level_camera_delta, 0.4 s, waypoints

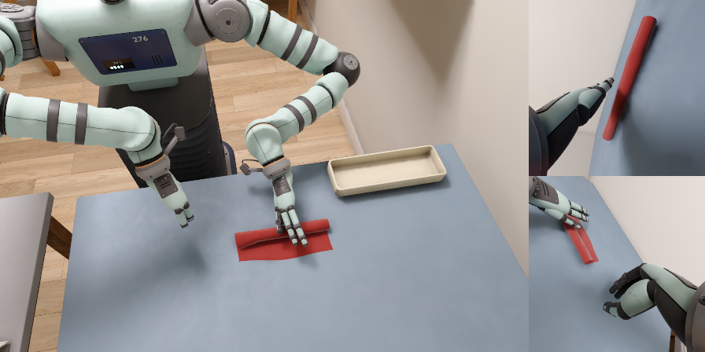R -184 683 350, 0 100 -1, 51 -1 -86, 16, tips 13 25 104, 18 53 105, 3 54 106. L 62 760 371, 47 85 -25, -8 32 94, 25, tips 47 -87 63, 23 -121 81, 4 -128 86. Base. Camera 766, -2 84 54, 100 2 0

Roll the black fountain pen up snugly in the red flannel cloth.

R500500500501500501500t500500500i500500500m500499500 L502520489500499500501t501500500i500501501m500500500 B500500500
